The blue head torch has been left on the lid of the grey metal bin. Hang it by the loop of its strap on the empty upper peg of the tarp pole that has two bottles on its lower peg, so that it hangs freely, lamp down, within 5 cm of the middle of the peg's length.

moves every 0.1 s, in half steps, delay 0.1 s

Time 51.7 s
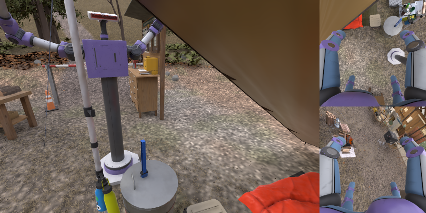C521 R258453430462547420411504545195t500390679i609500679m500609679r391500679 L541447575515594468444481419195t500610679i610500679m500390679r390500679

hold
Li503500499r497500499
Li513500495r487500495
Li523500489r477500489
Li529500483r471500483
Li522500484r478500484
Li512500490r488500490
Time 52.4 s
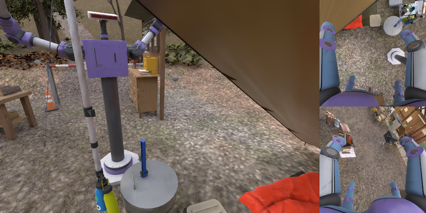C521 R258453430462546420411504545195t500390679i609500679m500609679r391500679 L541447575515594468444481419195t500610679i637500665m500390679r363500665

Li505500496r495500496
Li503500497r497500497
Lt500499500i506500495m500501500r494500495
L498504494498498504500t500488500m500512500
L497512484499498510500t500488500m500512500
L492524472497496520500t500490500m500511500
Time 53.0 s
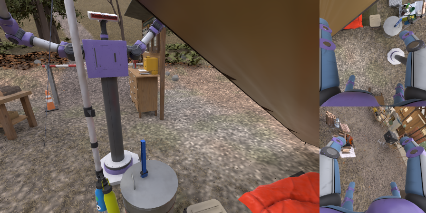C521 R258453430462546420411504545195t500390679i609500679m500609679r391500679 L541447575514594468445480419192t500606679i643500660m500394679r357500660

L487536461498492530500t500494500m500511500
L477552449498490538500t500495500m500511500
L466568436501488546500t500495500m500511500
L457582429503486550500t500493500m500511500
L451590429505486554500t500492500m500511500
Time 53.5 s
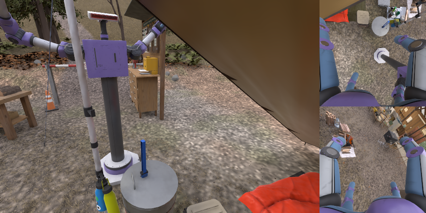C521 R258453431462546420411504545195t500390679i609500679m500609679r391500679 L535459563489594467459466415159t500592679i645500658m500413679r355500658

L447592429506486556500t500492500m500511500
L445592429506486556500t500492500m500511500
L450586433505486554500t500492500m500512500
L456576439505486552500t500492500m500512500
L465564446505486546500t500492500m500512500
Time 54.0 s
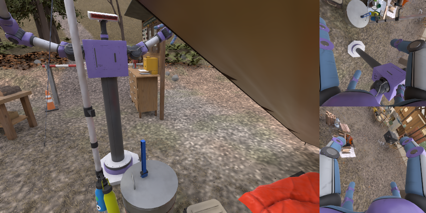C521 R258453430462547420411504545195t500390679i609500679m500609679r391500679 L520482545450581469490459409129t500579679i645500658m500430679r355500658

L471554452503488540500t500492500m500512500
L475544455500490538500t500490500m500512500
L479542455500490536500t500489500m500513500
L481542457502490536500t500488500m500513500
L483538457502490536500t500487500m500512500
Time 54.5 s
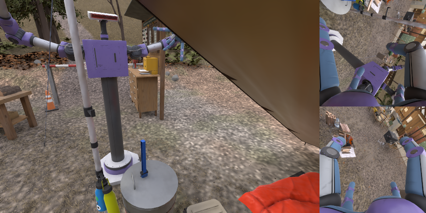C521 R258453430462546420411504545195t500390679i609500679m500609679r391500679 L512495532427558465515463408096t500565679i645500658m500448679r355500658

L485538457500490536500t500487500m500506500
L487538457500490536500t500487500m500504500
L489538459500490536500t500491499
L489536461500490536500t500494497i499500501m500511496r501500501
L491536460500490536500t500495500i501500499m500501500r499500499
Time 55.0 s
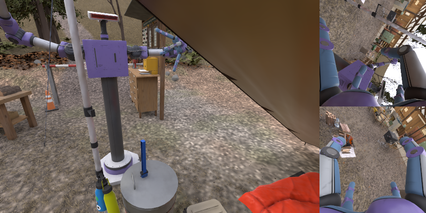C521 R259453430462546420411504545195t500390679i609500679m500609679r391500679 L507504521415532459533473410066t500545679i645500658m500459679r355500658

L493538458500490536500t500493498i499500501m500509496r501500501
L495540458500490536500t500487496i496500504m500516493r504500504
L493538460502488536500t500500501i501500499m500496501r499500499
L494540462502488536500
L494540462500488536500m500487505
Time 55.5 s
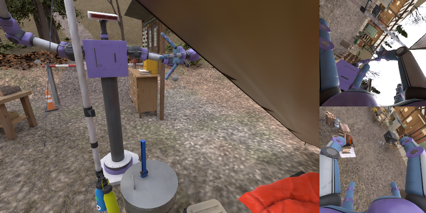C521 R258453430462546420411504545195t500390679i609500679m500609679r391500679 L505513510413503451548488413041t500533676i643500661m500473674r357500661

L495544458500484538500
L493550454503482544500
L491556452501480548500
L493560450501476552500
L493560450505472552500
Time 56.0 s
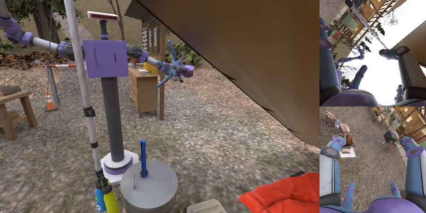C521 R258453430462546420411504545195t500390679i609500679m500609679r391500679 L504524498425472440560510421059t500539679i646500658m500460679r354500658

L493558452507472552500
L495556454507470550500
L499554458509468548500
L501552460513466547500
L504550462517466547500
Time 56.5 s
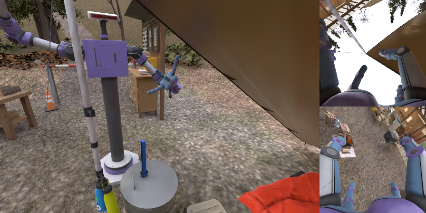C521 R258453430462547420411504545195t500390679i609500679m500609679r391500679 L504538486462449423566543438059t500539679i646500658m500460679r354500658

L506548464521466545500
L510546465523468543500
L510542469525474541500
L508538473526478536500
L507528480522484527500
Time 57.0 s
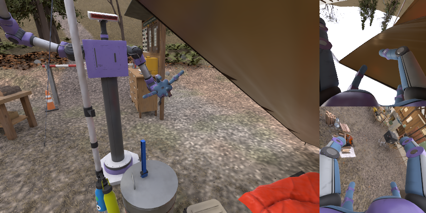C521 R258453430462547420411504545195t500390679i609500679m500609679r391500679 L507551476505457410555577466059t500539679i646500658m500460679r354500658

L505520486515492517500
L503516490511496513500
L504512494509494511500
L503510492509494511500
L503518488513494515500
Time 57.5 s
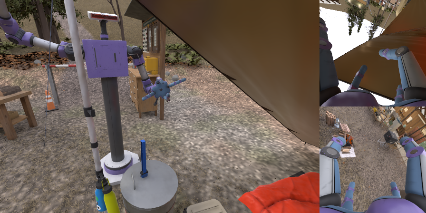C521 R258453430462546420411504545195t500390679i609500679m500609679r391500679 L509557472520472406542589482059t500539679i646500658m500460679r354500658

L501530482519494523500
L496540476526496530500
L494548472530496536500
L490554469534498538500
L484556467537500540500
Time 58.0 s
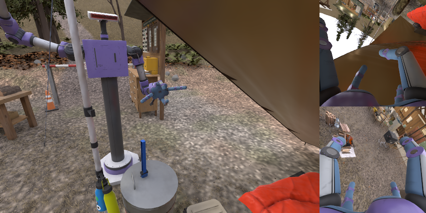C521 R258453431462546420411504545195t500390679i609500679m500609679r391500679 L509567466528495404521598501059t500539679i646500658m500460679r354500658

L480558465537502542500
L476562465539502542500
L470564468541504541500
L466562468543506541500
L464560470543506541500
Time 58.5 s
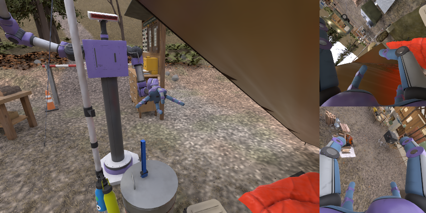C521 R258453430462547420411504545195t500390679i609500679m500609679r391500679 L503584458522536409485593533059t500539679i646500658m500460679r354500658

L464558470545504539500
L464556472547502539500
L464550474548502537500
L465546478548502535500
L467542482546500531500
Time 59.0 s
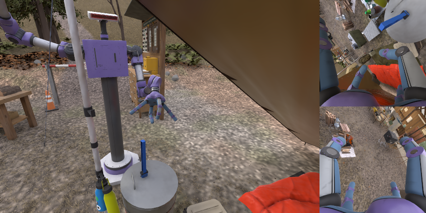C521 R258453430462547420411504545195t500390679i609500679m500609679r391500679 L492600451499572430457563565059t500539679i646500658m500460679r354500658

L471538486540498526500
L475532488533498520500
L481528491525498512500
L484524495516498507500
L488518499510500503500
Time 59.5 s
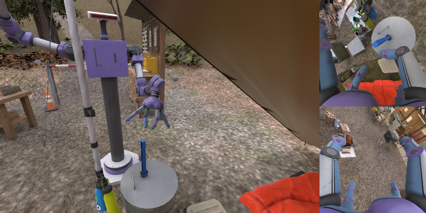C521 R258453430462547420411504545195t500390679i609500679m500609679r391500679 L485610448483589457446528579059t500539679i646500658m500460679r354500658

hold
hold
hold
L498514494t500499500m500501500
L493530490
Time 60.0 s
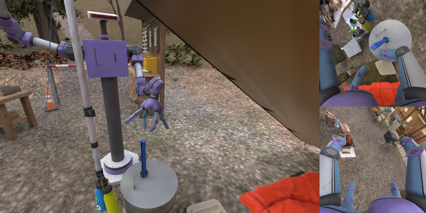C521 R258453430462546420411504545195t500390679i609500679m500609679r391500679 L483612448482590461446524581059t500539679i646500658m500460679r354500658

L487548487
L481558485500502500500
L479562483
L481558485
L483554487
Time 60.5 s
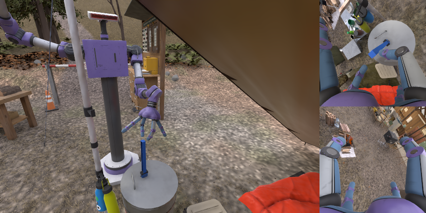C521 R258453430462546420411504545195t500390679i609500679m500609679r391500679 L479626444481590462447523581058t500538679i646500658m500461679r354500658

L483548489
L485538491
L490528495
L496514498
hold
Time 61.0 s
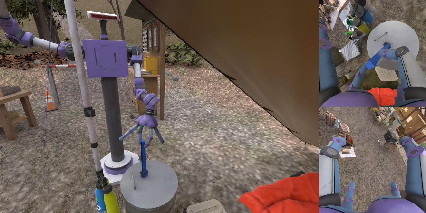C521 R258453430462546420411504545195t500390679i609500679m500609679r391500679 L475637442481590461447524581058t500538679i646500658m500461679r354500658

hold
L500500500
hold
Lt500495500m500505500
L500498500
L500498498498498500500t500495500m500505500
L500498498t500495500m500505500
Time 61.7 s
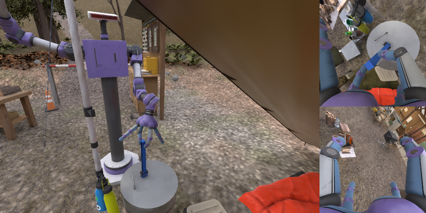C521 R258453430462546420411504545195t500390679i609500679m500609679r391500679 L475637442481590461447524581049t500534679i646500658m500465679r354500658

L498498500500498500500t500495500m500505500
Lt500495500m500505500
Lt500495500m500505500
Lt500495500m500505500
Lt500495500m500506500
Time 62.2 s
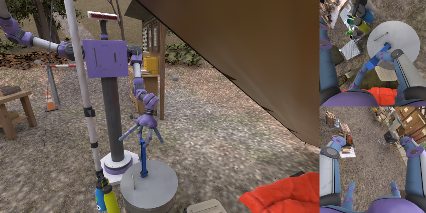C521 R258453430462546420411504545195t500390679i609500679m500609679r391500679 L475636442482590460445524580035t500526679i646500658m500472679r354500658

Lt500495500m500506500
Lt500495500m500506500
L500502500t500495500m500506500
L500504500t500498499m500503498
L500506500t500496497i498500502m500508495r502500502
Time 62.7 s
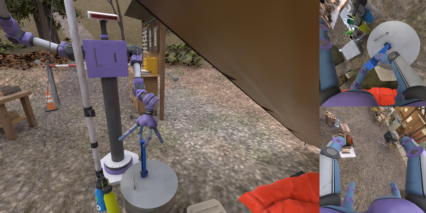C521 R258453430462546420411504545195t500390679i609500679m500609679r391500679 L475636442482590460446524580023t500520680i646500658m500478680r354500658

L502506500500502500500t500494496i494500505m500512493r506500505
L502504500500506500500t500493496i493500506m500513493r507500506
L502504500500514500500i492500506r508500506
L502502500500520500500i492500506r508500506
L504502500500524500500i492500506r508500506
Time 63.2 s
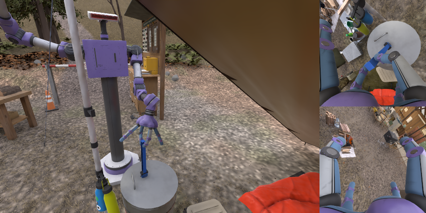C521 R258453431462546420411504545195t500390679i609500679m500609679r391500679 L475637441479590462451524584021t500519678i637500665m499479678r363500665

L502502500500530500500i492500505m501512494r508500505
L502502498500534500500i492500505r508500505
L502502498500536500500i492500505r508500505
L504502498500536500500i492500505r508500505
L502502498500536500500
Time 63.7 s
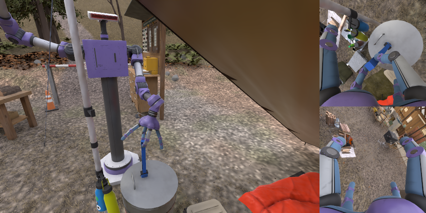C521 R258453430462546420411504545195t500390679i609500679m500609679r391500679 L475637441469590469477524594021t500519678i625500673m499479678r375500673

L502502498500536500500
L502502498500536500500
L502502498500534500500
L502502498500532500500
L500502498500530500500
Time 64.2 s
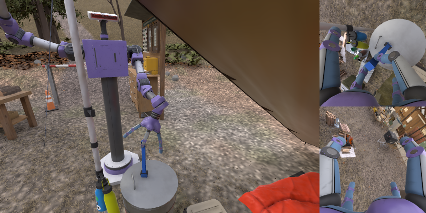C521 R258453430462546420411504545195t500390679i609500679m500609679r391500679 L476637441460590480507525597021t500519678i621500676m499479678r379500676

L502502498500526500500
L500502498500520500500
L500502498500514498500
L500502500500508498500
hold
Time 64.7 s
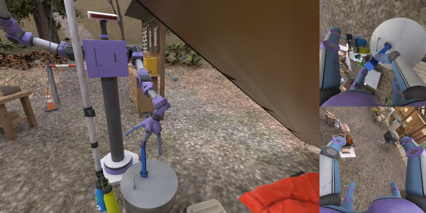C521 R258453430462546420411504545195t500390679i609500679m500609679r391500679 L476637441458590488526525593021t500519678i621500676m499479678r379500676

Lm503512494
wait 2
Lt500497498m501506497
Lt500501500m499500500
Lt500502500m500498500
Lt500504500m500496500
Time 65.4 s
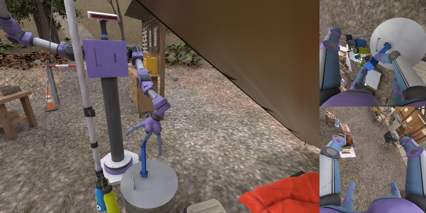C521 R258453430462546420411504545195t500390679i609500679m500609679r391500679 L476637441458590489526524593022t500520678i621500676m500478679r379500676

Lt500511500i507500496m500490499r493500496
Lt500516501i514500491m500485500r486500491
Lt500512501i514500491m500488501r486500491
Li513500490m500494501r487500490
Li513500490r487500490
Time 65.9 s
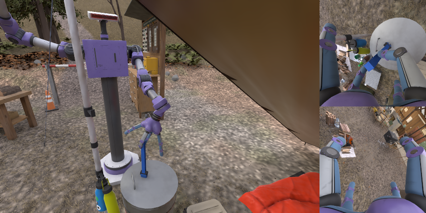C521 R258453430462546420411504545195t500390679i609500679m500609679r391500679 L476637441458590488526524593052t500536679i632500669m500465679r368500669

Li510500492r490500492
Li506500495r494500495
hold
Li502500498r497500498
Li504500496
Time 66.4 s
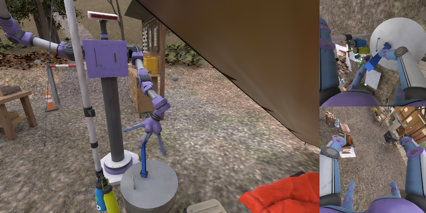C521 R258453430462546420411504545195t500390679i609500679m500609679r391500679 L476637441458590488526524593054t500537679i643500660m500463679r357500660

L506494498i504500496r498500498
L516482495498496500500r499500499
L532472494496488500500i504500496
L550472497492480499500i503500497
L562480500486468499500
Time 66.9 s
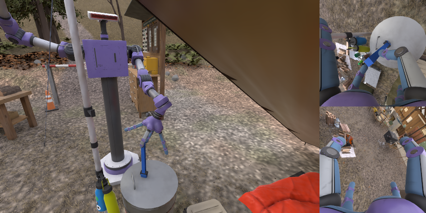C521 R258453430462546420411504545195t500390679i609500679m500609679r391500679 L479634440458590486523526594054t500537679i643500660m500463679r354500658

L565490508482458501500
L551500521480450507500i503500497
L530506532481448515500
L505516540485448523500
L482522539492450531500i503500497
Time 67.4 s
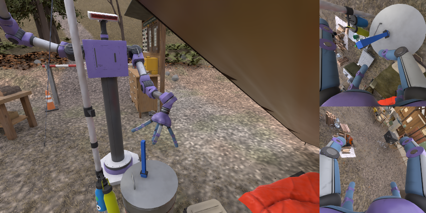C521 R258453430462546420411504544195t500390679i609500679m500609679r391500679 L493631443466584459486539591054t500537679i641500662m500463679r354500658

L472526536496452534500
L472524530498454536500i503500497
L478518527498454536500i503500497
L484512525498452534500i503500497
L486508525496450530500i503500497
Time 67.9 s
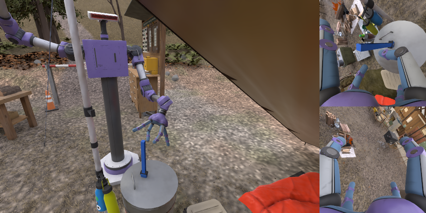C521 R258453430462546420411504545195t500390679i609500679m500609679r391500679 L488636451465573440438530573054t500537679i639500663m500463679r354500658

L483504523494450528500
L479504523490452527500
L475506524488454527500
L473510522490460525500i506500495
L475514516491468521500
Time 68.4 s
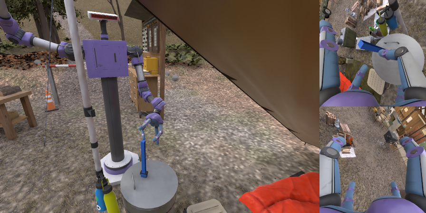C521 R258453430462546420411504545195t500390679i609500679m500609679r391500679 L483637457478561424407512536054t500537679i637500665m500463679r354500658

L478516507493478516500
L482516501495484512500i505500496
L488510499i505500496
L494506498500496502500i505500496
Li504500496
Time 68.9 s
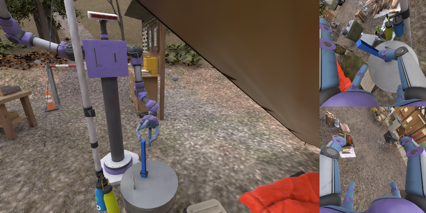C521 R258453430462546420411504545195t500390679i609500679m500609679r391500679 L478640458486554417401500517054t500537679i642500661m500463679r354500658

L500500500
Li503500497
L500502498
L499510488500502500500
L498518474i504500496
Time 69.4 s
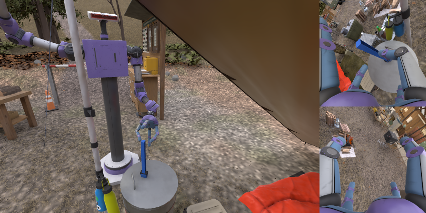C521 R258453430462546420411504545195t500390679i609500679m500609679r391500679 L478640458487554417401500516054t500537679i643500660m500463679r354500658

L495528460500504500500i504500496
L493534450500504500500
L491534450500504500500i503500497
L491530454
L494524464
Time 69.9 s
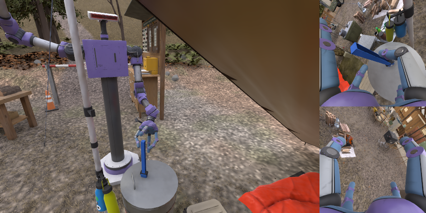C521 R258453430462547420411504545195t500390679i609500679m500609679r391500679 L477648448484554417402500519054t500537679i643500660m500463679r354500658

L494516472
L497510486i503500497
L500504496
hold
Li503500497
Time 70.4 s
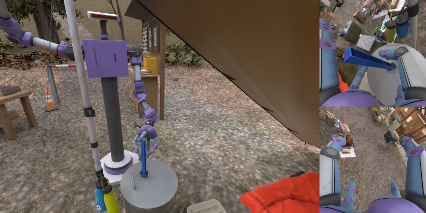C521 R258453430462546420411504545195t500390679i609500679m500609679r391500679 L476652442484554418402500520054t500537679i642500662m500463679r354500658

hold
Lt500494500i505500496m500505500
L500498498
Lt500494500m500505500
Lt500494500m500506500
Lt500494500m500505500
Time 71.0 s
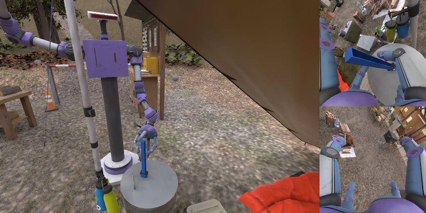C521 R258453430462546420411504545195t500390679i609500679m500609679r391500679 L476651442484554418402500519043t500531679i644500660m500468679r354500658

Lt500494500m500506500
Lt500494500m500506500
Lt500494500m500506500
Lt500494500m500506500
Lt500494499m500506499
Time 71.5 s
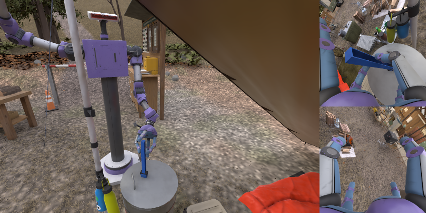C521 R258453430462546420411504545195t500390679i609500679m500609679r391500679 L476651442484554418402500519024t500521679i644500659m500477679r354500658

Lt500494499m500506499
Lt500494500m500506500
Lm500505500
Lt500495500m500505500
Lt500494500m500506500
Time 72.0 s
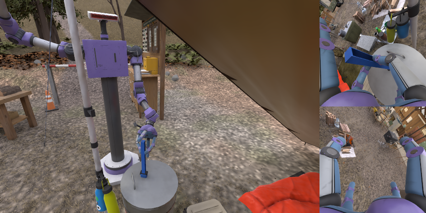C521 R258453430462546420411504545195t500390679i609500679m500609679r391500679 L476651442484554418402500519008t500512679i644500659m500485679r354500658

Lt500494500m500506500
Lt500497497m500506496r501500501
Lt500494494i498500501m500513491r506500505
Lt500489492i494500505m500519487r508500506
Lt500489493i492500507r508500506
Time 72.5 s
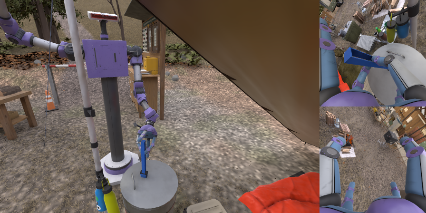C521 R258453430462546420411504545195t500390679i609500679m500609679r391500679 L476651442484554418402500519003t500509678i641500662m500487679r357500660

Li493500505r508500506
Li495500504r508500505
Li495500503r508500505
L500498500i494500504r508500505
L500486496500502500500r508500505
